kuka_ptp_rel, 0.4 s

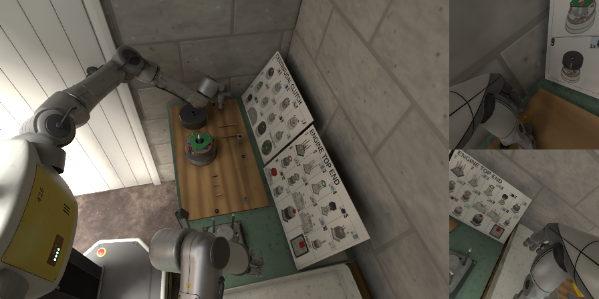R joints 79 53 -53 118 -118 96 -105, 553 -96 311, 0 0 -100, 100 0 0, 104, tips 9 -10 133, 25 112 135, 7 113 135, -11 113 131. L joints 38 77 -75 74 42 -45 115, 598 742 12, 15 -3 -99, -29 -96 -1, 12, tips 16 -31 122, 18 -70 124, 7 -47 80, -11 -44 71. Torso joints 729. Base. Camera 511 -262 1041, 6 57 -82, 100 -7 2

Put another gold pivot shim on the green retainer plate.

R: PTP_REL {A1 0.01, A2 -0.04, A3 -0.02, A4 -0.06, A5 -0.01, A6 0.00, A7 -0.02}
L: PTP_REL {A1 0.02, A2 -0.05, A3 -0.01, A4 -0.08, A5 0.04, A6 0.02, A7 -0.06}
L: GRIP(6.5)
L: SET_thumb({thumb_x 0.7, thumb_y -4.0, thumb_z -1.0})
L: SET_index({index_x 0.6, index_y 3.7, index_z -0.5})
